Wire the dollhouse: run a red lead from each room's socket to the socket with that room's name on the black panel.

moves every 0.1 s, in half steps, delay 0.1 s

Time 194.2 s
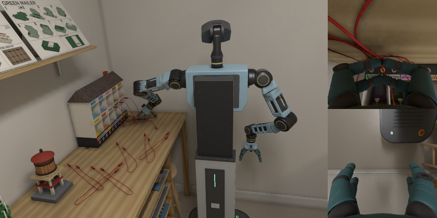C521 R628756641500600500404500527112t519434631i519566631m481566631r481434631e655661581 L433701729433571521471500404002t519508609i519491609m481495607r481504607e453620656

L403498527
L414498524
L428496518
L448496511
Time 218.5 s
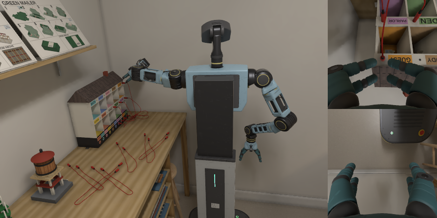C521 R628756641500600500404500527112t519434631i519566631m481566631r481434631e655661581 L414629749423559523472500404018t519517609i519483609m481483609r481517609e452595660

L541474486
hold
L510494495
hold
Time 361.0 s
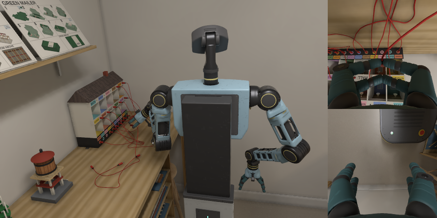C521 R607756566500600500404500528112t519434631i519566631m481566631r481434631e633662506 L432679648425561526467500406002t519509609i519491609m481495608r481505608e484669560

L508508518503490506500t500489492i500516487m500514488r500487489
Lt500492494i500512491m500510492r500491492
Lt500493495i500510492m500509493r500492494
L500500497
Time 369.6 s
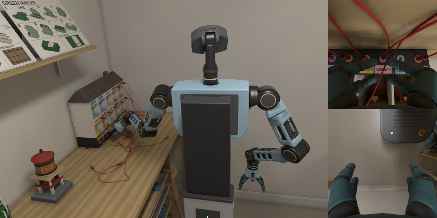C521 R607756566500600500404500528112t519434631i519566631m481566631r481434631e633662506 L393697663423559524471500404018t519517609i519483609m481483609r481517609e465658579

L605486467498498493500e557534463
L605490467497496494500
L605492467498498496500
L600492467498498496500
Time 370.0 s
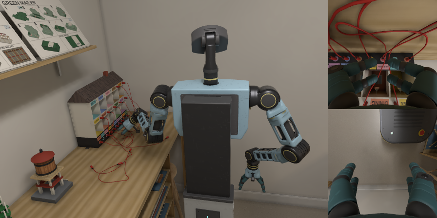C521 R607756566500600500404500528112t519434631i519566631m481566631r481434631e633662506 L410694658425563522472500404018t519517609i519483609m481483609r481517609e474664572

L571496477
L539498488
hold
hold
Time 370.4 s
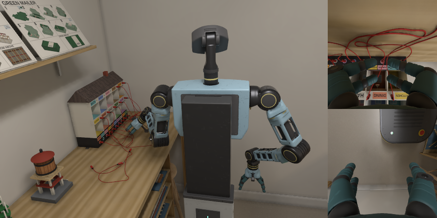C521 R607756566500600500404500528112t519434631i519566631m481566631r481434631e633662506 L423694654426564521472500404018t519517609i519483609m481483609r481517609e481667568

hold
hold
Le477498498
Le435490491
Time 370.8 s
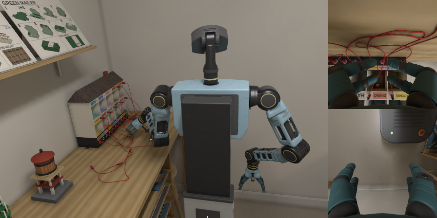C521 R607756566500600500404500528112t519434631i519566631m481566631r481434631e633662506 L424694654426564521472500404018t519517609i519483609m481483609r481517609e481667568

L499498499e395478489
Le374464491
L500500497e371450500
Le376438506
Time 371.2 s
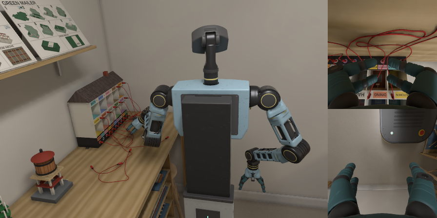C521 R607756566500600500404500528112t519434631i519566631m481566631r481434631e633662506 L424693654426564521473500404018t519517609i519483609m481483609r481517609e468664566

Le384426518
Le395416524
L500500497e408408531
Le422402539
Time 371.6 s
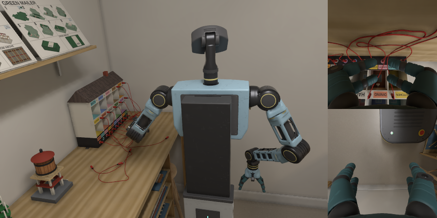C521 R607756566500600500404500528112t519434631i519566631m481566631r481434631e633662506 L424694654426563521473500404018t519517609i519483609m481483609r481517609e448653568

Le435400543
Le450404544
Le463412542
L497498494e476428535
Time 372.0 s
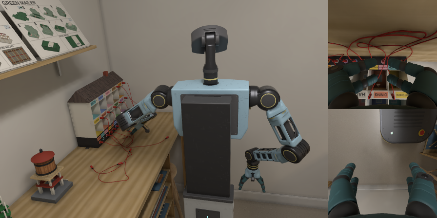C521 R607756566500600500404500528112t519434631i519566631m481566631r481434631e633662506 L424694654426563521472500404018t519517609i519483609m481483609r481517609e437638575

Le485454522
hold
hold
hold
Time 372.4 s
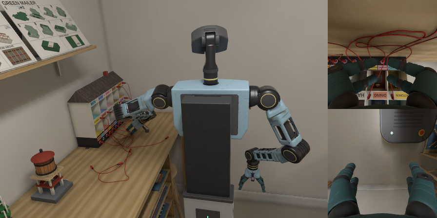C521 R607756566500600500404500528112t519434631i519566631m481566631r481434631e633662506 L424694654426564521473500404018t519517609i519483609m481483609r481517609e434628579

hold
L508494491499508499500
L515490484499518499500
L525484474500530500500
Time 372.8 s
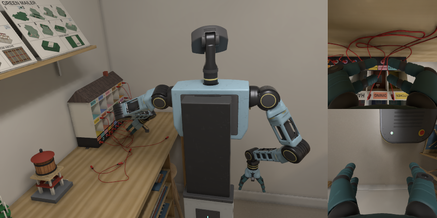C521 R607756566500600500404500528112t519434631i519566631m481566631r481434631e633662506 L424694653427564522471500404018t519517609i519483609m481483609r481517609e433628579

L529482467500540500500
L531480458501544499500
L531480455499548499500
L530480451499548499500
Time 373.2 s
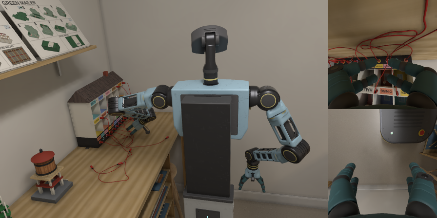C521 R607756566500600500404500528112t519434631i519566631m481566631r481434631e633662506 L429691649433564538450500413018t519517609i519483609m481483609r481517609e428618575

L527480448499548499500
L524480446497548497500
L521482443497548497500
L517482442497548497500
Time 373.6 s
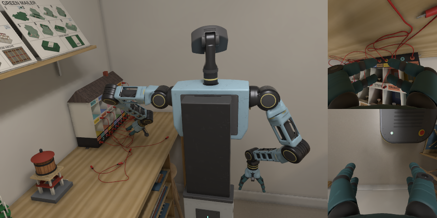C521 R607756566500600500404500528112t519434631i519566631m481566631r481434631e633662506 L433688641447565554428500430018t519517609i519483609m481483609r481517609e425600573

L515484440499548499500
L512486437499548499500
L509486437499548499500
L507488438499548499500
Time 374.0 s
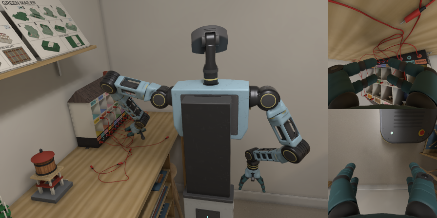C521 R607756566500600500404500528112t519434631i519566631m481566631r481434631e633662506 L436685632464566566412500452018t519517609i519483609m481483609r481517609e427584572

L505488436499548499500
L502490436499548499500
L500490436497548500500
L497494436497548500500
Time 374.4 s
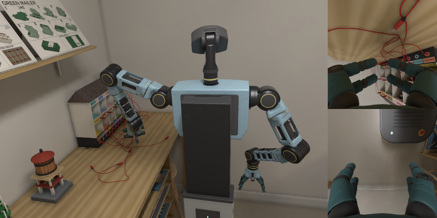C521 R607756566500600500404500528112t519434631i519566631m481566631r481434631e633662506 L437684622484566573402500478018t519517609i519483609m481483609r481517609e429574570

L497496436497548500500
L494498437499548499500
L491498437500548500500
L490500438500548500500
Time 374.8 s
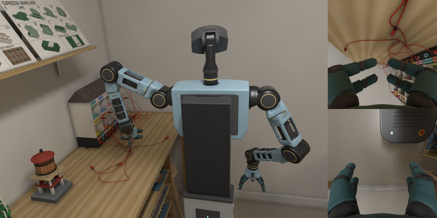C521 R607756566500600500404500528112t519434631i519566631m481566631r481434631e633662506 L437683611504567574400500505018t519517609i519483609m481483609r481517609e431570567

L487502438499548501500
L484506441497550500500
L483508442497550500500
L481510444497548500500
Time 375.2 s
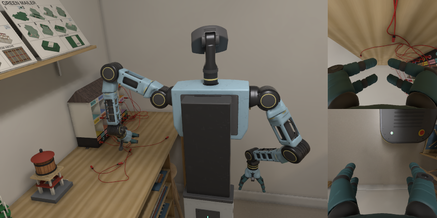C521 R607756566500600500404500528112t519434631i519566631m481566631r481434631e633662506 L435684601524568570405500532018t519517609i519483609m481483609r481517609e431570568

L479512447500548500500
L474516448500548500500
L472518451499548501500
L470520456499548501500
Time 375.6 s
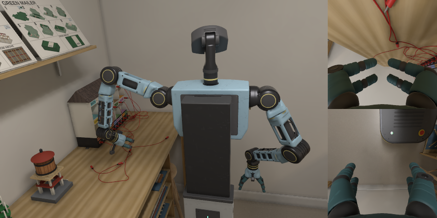C521 R607756566500600500404500528112t519434631i519566631m481566631r481434631e633662506 L431686593542568560418500557018t519517609i519483609m481483609r481517609e429575570

L468522458499548501500
L466526463499548501500
L465528464499546501500
L465528470499542501500
